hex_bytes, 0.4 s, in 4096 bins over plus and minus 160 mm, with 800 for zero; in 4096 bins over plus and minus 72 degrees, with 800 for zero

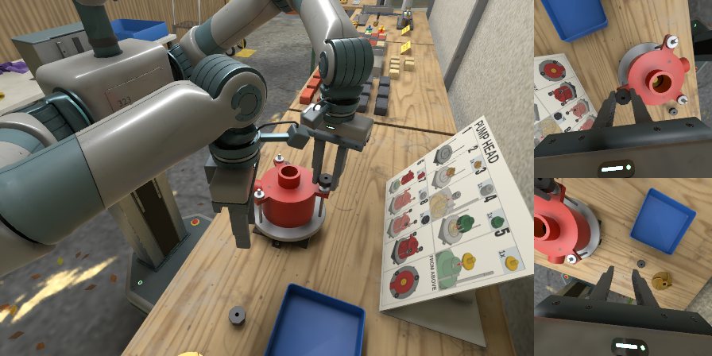R -48 388 296, 0 100 0, -11 0 -99, 42. L 123 409 446, 0 100 0, -84 0 54, 32. Base. Camera 586, -2 67 75, 100 2 0

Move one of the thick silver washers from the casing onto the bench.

8067C97F8800800800AB37C8831745800800800FF2800800800
